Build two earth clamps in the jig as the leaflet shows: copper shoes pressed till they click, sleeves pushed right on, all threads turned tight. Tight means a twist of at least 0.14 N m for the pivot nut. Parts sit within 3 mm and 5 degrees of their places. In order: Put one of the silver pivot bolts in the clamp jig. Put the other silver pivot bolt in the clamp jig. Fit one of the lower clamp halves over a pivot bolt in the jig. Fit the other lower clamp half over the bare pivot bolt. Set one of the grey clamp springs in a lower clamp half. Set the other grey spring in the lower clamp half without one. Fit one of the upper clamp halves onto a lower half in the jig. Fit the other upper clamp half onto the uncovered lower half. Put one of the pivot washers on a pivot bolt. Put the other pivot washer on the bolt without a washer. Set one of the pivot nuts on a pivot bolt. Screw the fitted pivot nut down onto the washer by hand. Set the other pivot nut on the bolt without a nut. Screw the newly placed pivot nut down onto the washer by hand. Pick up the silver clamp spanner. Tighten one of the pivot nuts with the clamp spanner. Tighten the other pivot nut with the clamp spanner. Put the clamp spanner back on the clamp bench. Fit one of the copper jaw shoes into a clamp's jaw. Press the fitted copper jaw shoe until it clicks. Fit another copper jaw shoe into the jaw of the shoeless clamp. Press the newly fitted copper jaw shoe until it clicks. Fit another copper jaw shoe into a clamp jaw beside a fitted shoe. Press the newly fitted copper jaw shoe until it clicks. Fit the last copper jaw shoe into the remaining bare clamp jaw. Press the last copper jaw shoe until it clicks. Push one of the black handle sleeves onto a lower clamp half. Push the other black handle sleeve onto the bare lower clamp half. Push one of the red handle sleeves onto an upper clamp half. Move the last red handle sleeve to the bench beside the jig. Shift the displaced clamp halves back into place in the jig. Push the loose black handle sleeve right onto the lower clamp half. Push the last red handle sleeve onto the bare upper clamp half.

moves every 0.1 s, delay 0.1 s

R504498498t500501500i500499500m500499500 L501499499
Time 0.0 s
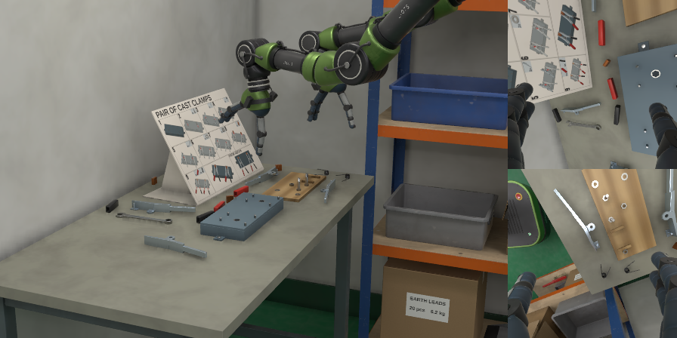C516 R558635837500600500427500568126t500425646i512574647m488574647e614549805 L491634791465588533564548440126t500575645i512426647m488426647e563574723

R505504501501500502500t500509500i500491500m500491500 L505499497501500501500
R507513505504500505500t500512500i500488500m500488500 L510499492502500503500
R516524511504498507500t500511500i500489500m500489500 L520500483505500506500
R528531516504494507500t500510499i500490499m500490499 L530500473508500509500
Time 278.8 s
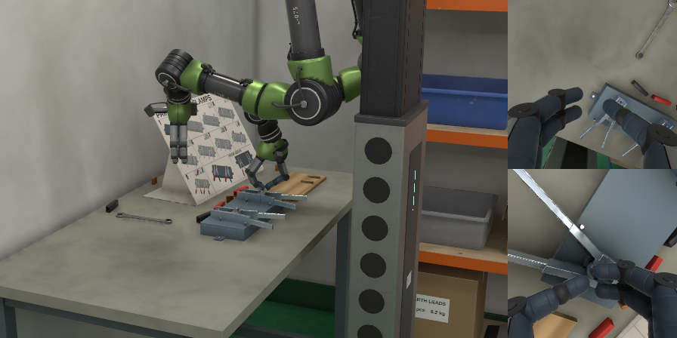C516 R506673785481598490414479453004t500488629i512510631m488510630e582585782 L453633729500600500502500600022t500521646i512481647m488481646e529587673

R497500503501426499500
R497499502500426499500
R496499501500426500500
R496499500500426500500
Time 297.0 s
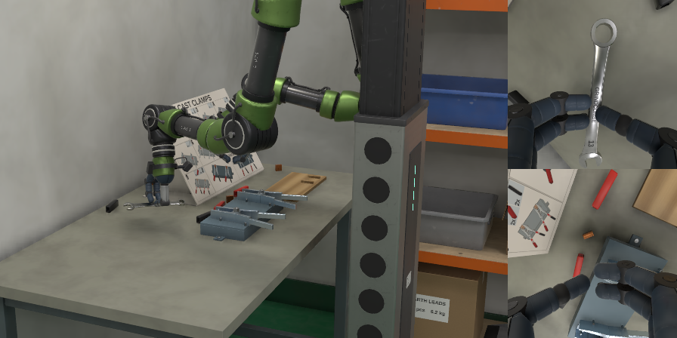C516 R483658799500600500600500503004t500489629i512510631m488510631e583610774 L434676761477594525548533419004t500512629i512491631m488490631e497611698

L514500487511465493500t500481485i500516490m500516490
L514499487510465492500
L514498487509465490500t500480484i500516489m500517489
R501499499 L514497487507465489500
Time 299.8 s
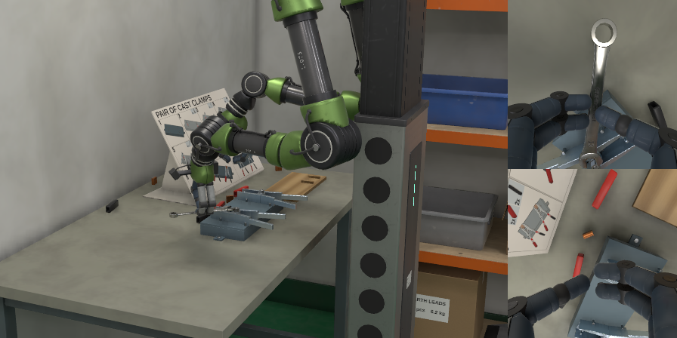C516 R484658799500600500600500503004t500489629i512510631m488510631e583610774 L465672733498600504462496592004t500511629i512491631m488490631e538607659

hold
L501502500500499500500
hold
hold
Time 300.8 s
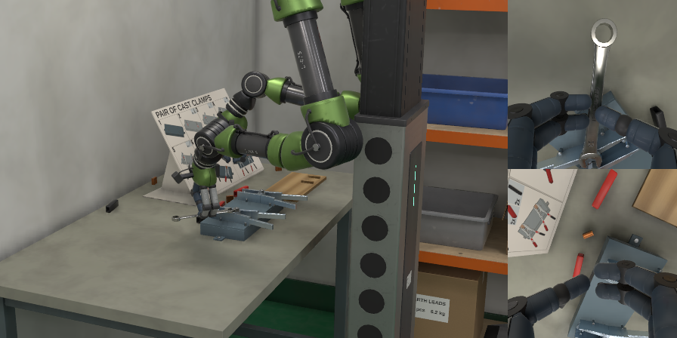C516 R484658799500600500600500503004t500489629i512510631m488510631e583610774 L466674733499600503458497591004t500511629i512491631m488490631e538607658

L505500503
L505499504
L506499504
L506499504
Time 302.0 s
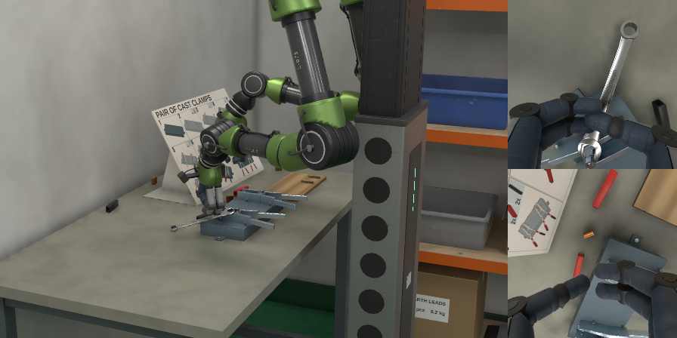C516 R484658799500600500600500503004t500489629i512510631m488510631e583610774 L470674735499600502458498591000t500501621i512500624m488499626e536607655

L500500500m500511494
Lt500488493i500510496m500512494
Lt500487491i500510494m500513492
Li500511494
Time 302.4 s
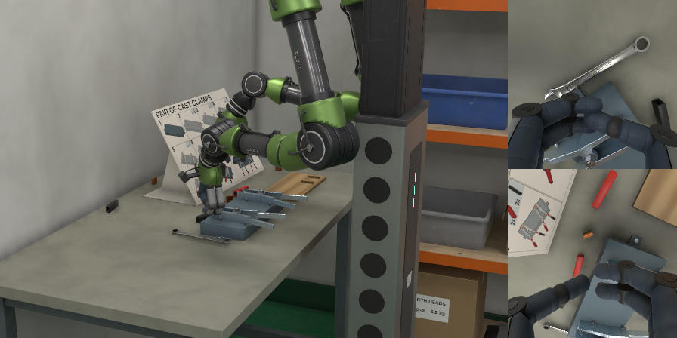C516 R484658799500600500600500503004t500489629i512510631m488510631e583610774 L470674735499600502458498591000t500500623i512501626m488499628e536607655

Lt500489492i500509495m500512493
Lt500493496i500505498m500508496
Lt500497499i500501500m500504498
Lt500501501i500498502m500501500
Lt500503502i500496502m500498501
Lt500505502i500496502m500497501
Li500495503m500497501
Lt500504502i500496502
L501497500m500499500
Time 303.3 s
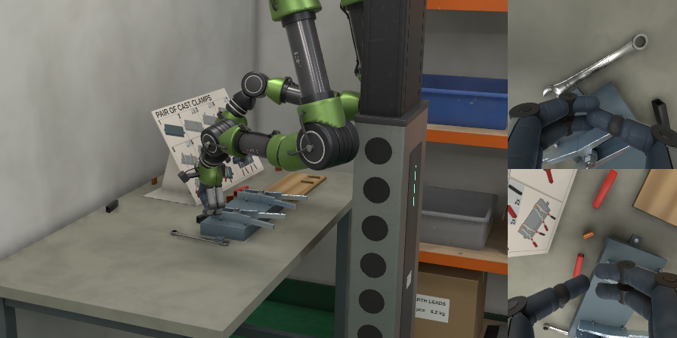C516 R484658799500600500600500503004t500489629i512510631m488510631e583610774 L470674735498600502458498591000t500505626i512496630m488496631e536607655

L501493500
L501485499t500498499i500502499m500503499
L500476499t500489492i500510494m500509494
L500472500t500482485i500516489m500515489
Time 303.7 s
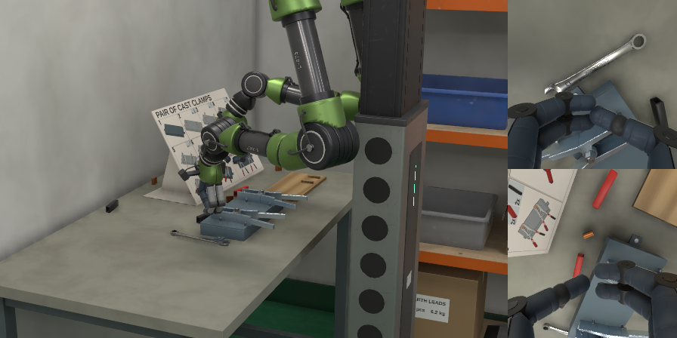C516 R483658799500600500600500503004t500489629i512510631m488510631e583610774 L470670735498600502458498591000t500504626i512497630m488497630e536606655

L500475500t500486488i500513491m500513491
L501483500t500492494i500508495m500508495
L501491499t500496497i500504498m500504498
Lt500500499i500501500m500501500
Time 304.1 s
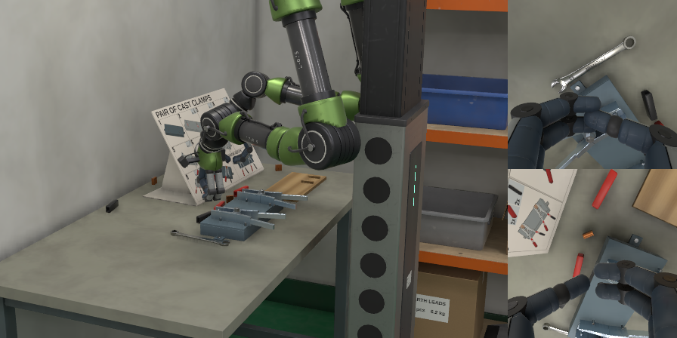C516 R484658799500600500600500503004t500489629i512510631m488510631e583610774 L470663735498600502458498590000t500501624i512499628m488499628e536606655

Lt500503502i500498502m500498502
L500499500t500505503i500496502m500496502
hold
Lt500503501i500497501m500497501
Lt500506505i500494504m500494504
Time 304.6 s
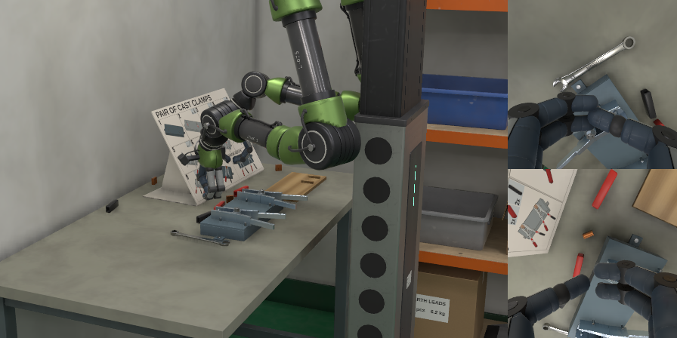C516 R484658799500600500600500503004t500489629i512510631m488510631e583610774 L470663735499600502458498591000t500506626i512495630m488495631e536606655

Lt500528519i500473517m500473517
Lt500553522i500455520m500456520
Lt500558513i500444512m500444512
Lt500545501i500453501m500454501
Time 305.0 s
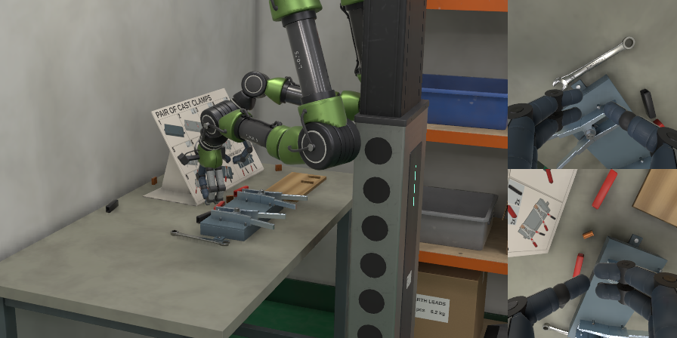C516 R484658799500600500600500503004t500489629i512510631m488510631e583610774 L470663735499600502458498591062t500542648i512463650m488464650e536606655

Lm500471496
Li500487496
Li500496498
L500500500500501500500t500497500i500502499m500502499
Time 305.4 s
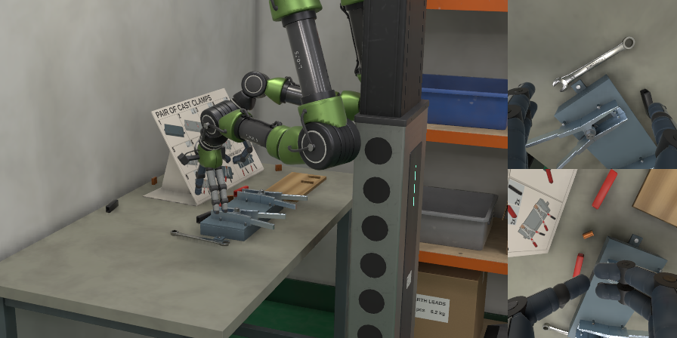C516 R484658799500600500600500503004t500489629i512510631m488510631e583610774 L470663735499600502458498591126t500576646i512426647m488426647e536606655

L500500500500506500500t500488500i500512499m500512499
L499500500499512501500t500488500
L497500501498523502500t500489499i500510499m500510499
L496500502498533503500t500490500i500511500m500510500
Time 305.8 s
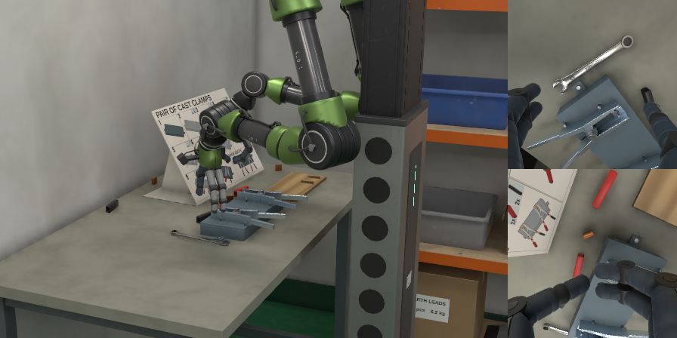C516 R484658799500600500600500503004t500489629i512510631m488510631e583610774 L469663735498600501466498594110t500564646i512437647m488438647e536607656

L495501502498541504500t500489500i500512500m500512500
L495501502498544505500t500488500i500512500m500512500
L494501502498546506500t500489500i500512500m500511500
L494502502498547507500t500489500i500512500m500512500
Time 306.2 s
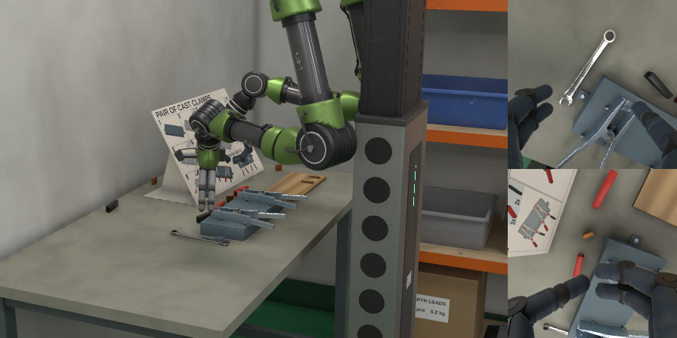C516 R483658799500600500600500503004t500489629i512510631m488510631e583610774 L468663736493600500512500599083t500551646i512451647m488451647e534609663

L494502501499547509500t500489500i500512500m500512500
L494503501499548510500t500489500i500512500m500512500
L494503500498548511500t500488500i500512500m500512500
L495503500498548511500t500488500i500512500m500512500
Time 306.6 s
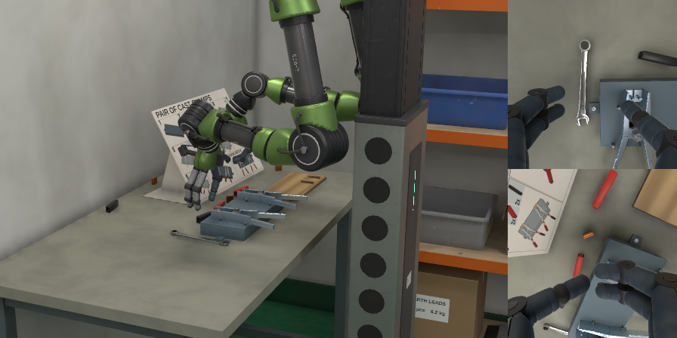C516 R483658799500600500600500503004t500489629i512510631m488510631e583610774 L465664736484599505562506578057t500538646i512465647m488464647e530611667

L495503500497548512500t500497499i500502499m500502499
L494504500496547513500t500485496i500512497m500512497
L494504500496547514500t500497500i500501500m500501500
L494504500495547515500t500485496i500511498m500512498
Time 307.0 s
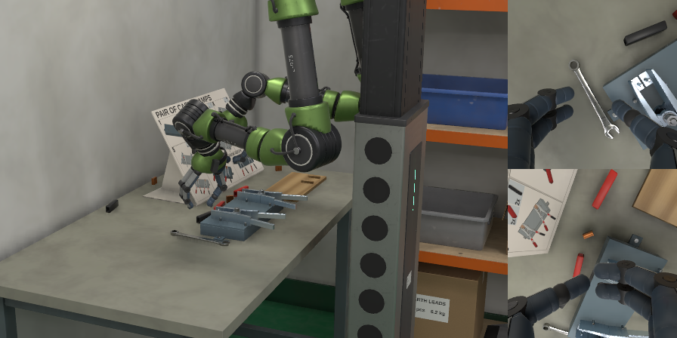C516 R483658799500600500600500503004t500489629i512510631m488510631e583610774 L463666737474596514592520532034t500526644i512475645m488475645e527611669

L494504499494547515500t500502501i500499501m500500501
L494503499492547516500t500491498i500507499m500507499
L493503499491547515500t500506502i500497501m500496501
L493502500490547515500i500497501
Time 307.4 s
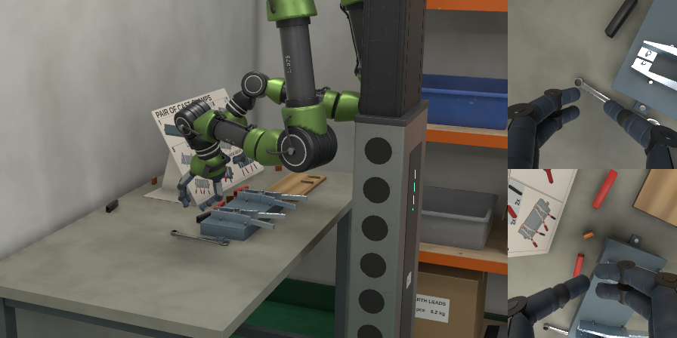C516 R483658799500600500600500503004t500489629i512510631m488510631e583610774 L460667737467591525587539471023t500520644i512480645m488480645e525612669

L492502500488546514500
L492501500487546514500
L492500500485545512500
L492499501484545510500
